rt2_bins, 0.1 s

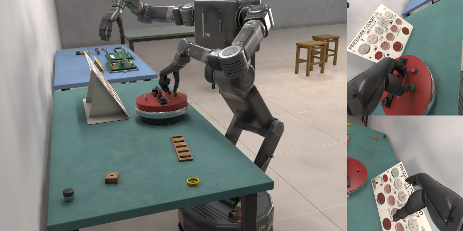R 393 -347 358, 0 0 -100, 94 34 0, 96, tips 15 -12 123, 21 106 124, 4 106 125, -13 107 122, -28 104 102. L 287 -62 126, 0 1 -100, -41 91 1, 24, tips 15 -28 125, 24 -66 125, 6 -67 126, -10 -40 66, -22 -39 60. Base. Camera 1301 1299 609, -57 -75 -34, -79 61 -5

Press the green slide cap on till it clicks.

0 128 128 128 128 128 128 0 128 128 128 128 128 128 128 128 128 128 128 128 128 128 128 128 128 130 128 128 128 191 128 128 128 128 128 128 128 128 128 128 128 128 128 128 128 128 128 128
